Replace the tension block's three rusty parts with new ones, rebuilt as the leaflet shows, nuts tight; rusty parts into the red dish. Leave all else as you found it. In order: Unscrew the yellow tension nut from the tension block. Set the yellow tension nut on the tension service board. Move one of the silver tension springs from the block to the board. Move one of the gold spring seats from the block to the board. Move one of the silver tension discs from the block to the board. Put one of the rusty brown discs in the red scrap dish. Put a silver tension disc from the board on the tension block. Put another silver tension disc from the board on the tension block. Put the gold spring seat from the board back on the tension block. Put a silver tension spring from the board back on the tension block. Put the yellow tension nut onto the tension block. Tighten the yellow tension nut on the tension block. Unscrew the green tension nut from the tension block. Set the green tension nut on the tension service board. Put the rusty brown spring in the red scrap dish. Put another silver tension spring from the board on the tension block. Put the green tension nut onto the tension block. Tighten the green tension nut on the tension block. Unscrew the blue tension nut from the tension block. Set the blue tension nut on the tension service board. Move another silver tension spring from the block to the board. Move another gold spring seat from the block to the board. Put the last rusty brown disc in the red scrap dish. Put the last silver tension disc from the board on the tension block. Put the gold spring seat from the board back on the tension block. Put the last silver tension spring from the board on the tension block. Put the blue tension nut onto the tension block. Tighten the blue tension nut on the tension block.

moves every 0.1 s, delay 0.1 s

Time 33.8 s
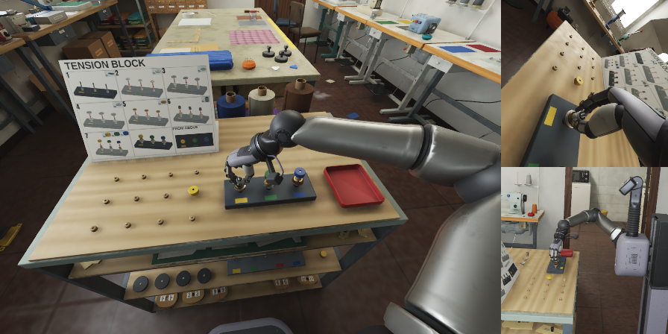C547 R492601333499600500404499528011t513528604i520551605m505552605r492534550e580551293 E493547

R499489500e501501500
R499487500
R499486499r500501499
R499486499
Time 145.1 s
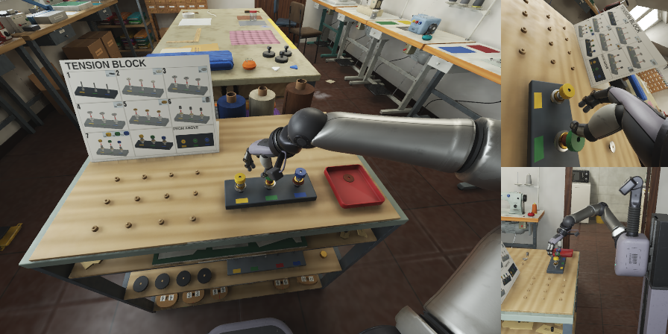C547 R506598337500600500426500568029t517523603i520564605m505564606r492534555e585543282 E493547

R519501510t498489501
R512501519t494490501
R501501523t492494501
R490500522t491500500
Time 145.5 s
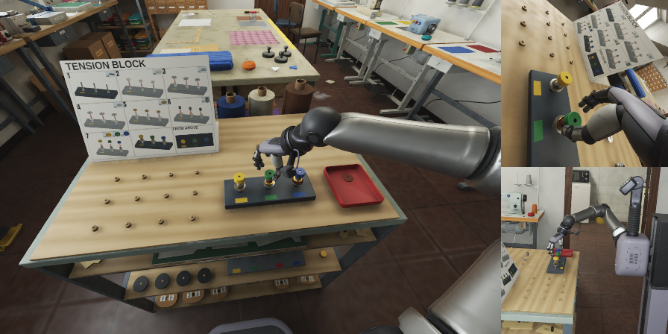C547 R510598341500600500426500568045t517507605i520564605m505564606r492534555e586545282 E493547

R480500513t493504500
R474499502t496508500
R478499489t500509500
R485499478t505510500e499495496
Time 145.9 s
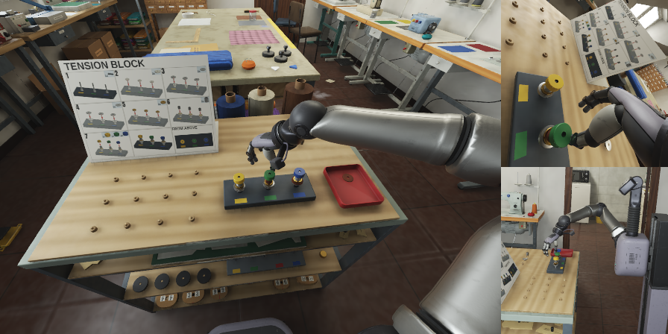C547 R504598343500600500426500567041t502511604i520564605m505564606r492534555e581542285 E493547

R498499474t510506500
R510500476t511499501
R520501486t510493502
R524501497t505489502
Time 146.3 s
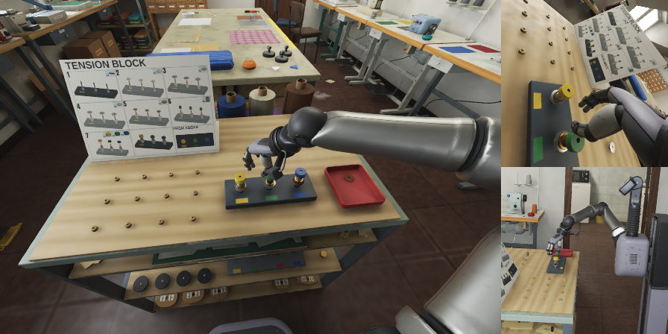C547 R506597337500600500426500568029t518523603i520564605m505564606r492534555e585543282 E493547

R520501510t500488502
R513501519t495489501
R501501523t494493500
R489500521t492499500
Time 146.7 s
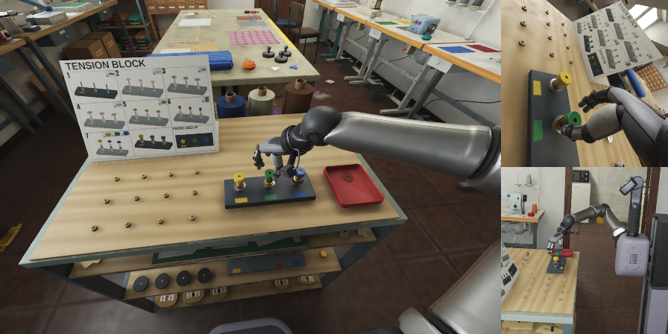C547 R510598341500600500426500568045t519507605i520564605m505564606r492534555e586545282 E493547

R479499513t492504500
R474499502t494509500
R477499489t500512500
R486500478t506509500
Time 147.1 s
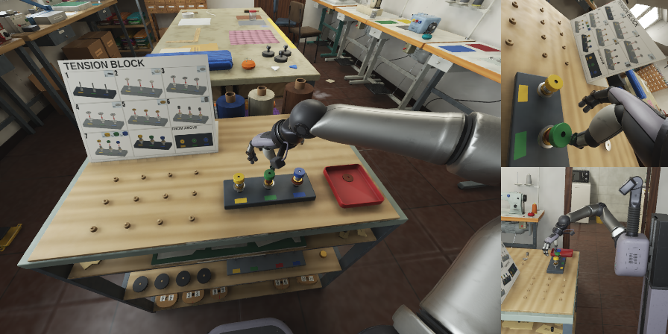C547 R503598343500600500426500567038t505514604i520564605m505564606r492534555e580541284 E493547

R500500474t507503500e510501489
R512500477t506498500
R523501486t503495501
R527502493t500493501
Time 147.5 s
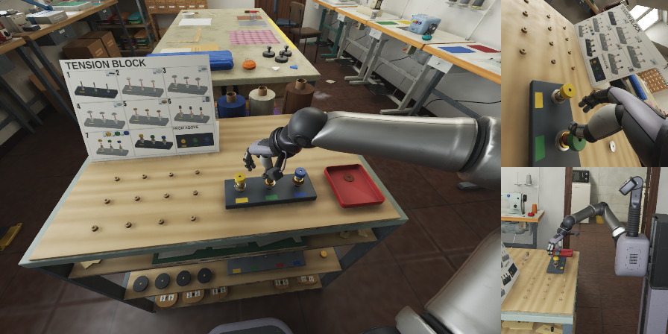C547 R506597337500600500426500568034t516518604i520564605m505564606r492534555e585542281 E493547

R521502498t498494501
Rt497496500
Rt498499500
Rt498505500i500496500m500495500
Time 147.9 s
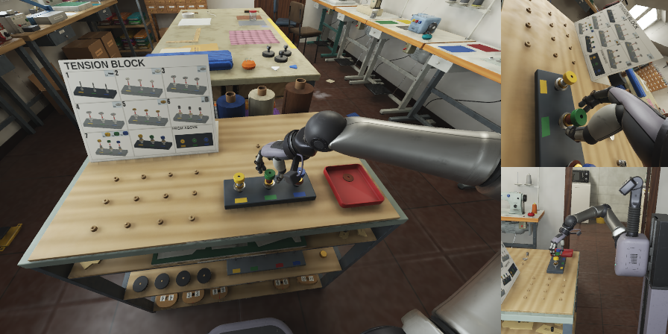C547 R511598336500600500426500568039t513513604i520564605m505564606r492534555e589545278 E493547

Rt499511500i500495500
Ri500495500m500494500
Rt500504500i500495500m500494500
Ri500495500
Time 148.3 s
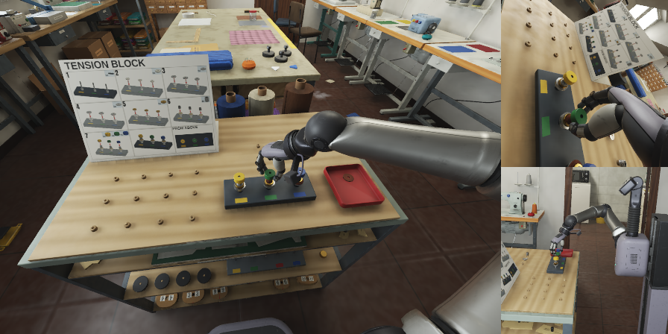C547 R511598336500600500426500568025t513521605i520559605m505558606r492534555e589545278 E493547

Rt500502499i500499500m500499499
Rt501508498i499498499m500498498r500500499
Rt501509498r500500497
Ri499497499m500496499
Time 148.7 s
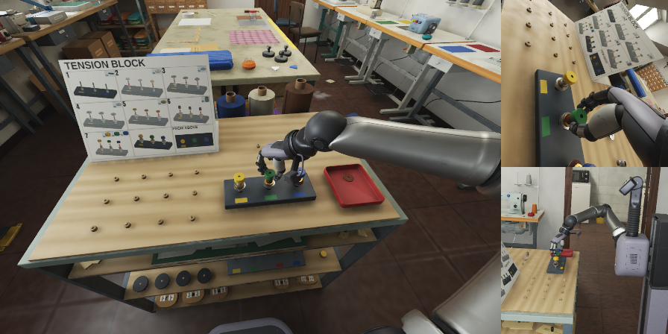C547 R511598336500600500426500568023t513522604i520557605m505557605r492534554e589545278 E493547

Rt500509498i500496499
Rr500500498
Rt500510498m500496499r500500498
Rr500500498
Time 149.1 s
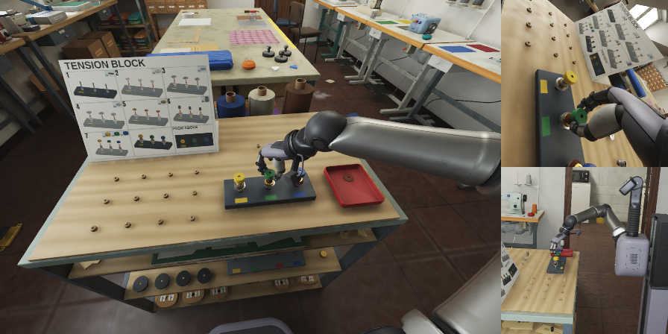C547 R511598336500600500426500568022t512523604i520557605m505557605r492534551e589545278 E493547

Rm500495498r500500498
Rt501510497i499496499r500500498
R499499500500489500500t501511497r500500498e504511504
R499499500500470500500i499495499r500501498
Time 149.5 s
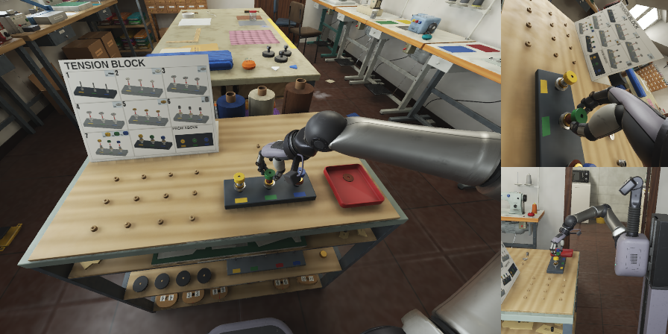C547 R511598336500600500424500565021t512523604i520557605m505557605r492534549e589546278 E493547

R499499500500460501500
R499498500501469502500t501512497m500494498
R499496500t501513496i499494499r500501499
R499493499
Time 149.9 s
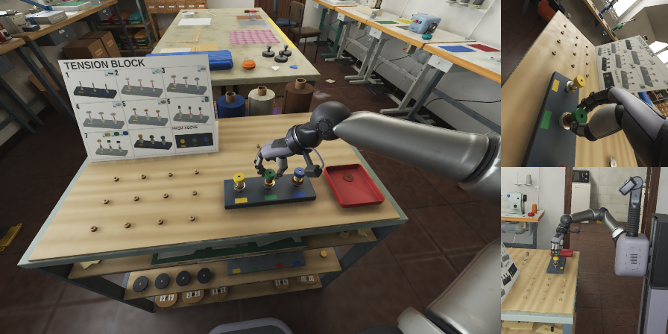C547 R511598336499600500406499535021t513523604i520557605m505556605r492535548e590552281 E493547

R499491499
R499489500
R499489504
R497491513500501499500
